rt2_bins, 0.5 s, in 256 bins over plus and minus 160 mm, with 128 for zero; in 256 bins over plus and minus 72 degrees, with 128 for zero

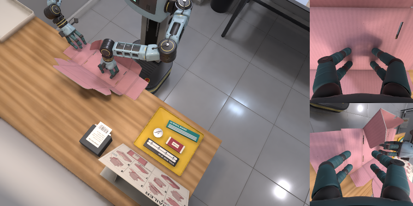R 472 -181 65, 1 70 -71, -2 71 70, 46, tips 19 -31 131, 19 31 131, -19 30 131, -19 -30 131. L 496 50 19, 9 0 -100, -2 100 0, 45, tips 19 31 131, 19 -30 131, -19 -30 131, -19 30 131. Base. Camera 972 566 1215, -37 -14 -92, -57 82 10

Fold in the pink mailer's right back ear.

0 134 122 127 124 127 127 152 128 128 128 128 128 128 128 128 128 128 128 128 128 128 128 128 128 128 152 128 128 128 128 128 128 128 128 128 128 128 128 128 128 128
